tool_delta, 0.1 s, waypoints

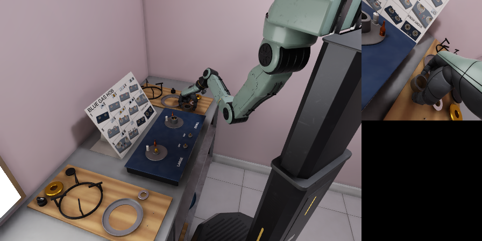R 52 827 1228, 0 100 0, -95 0 32, 38, tips 19 16 149, 20 96 150, 8 52 89, -13 48 79. Base. Camera 865, 1 61 80, 100 -1 0

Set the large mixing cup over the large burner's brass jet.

R500501499500500499501t500501500i500499500m500500500r500500499
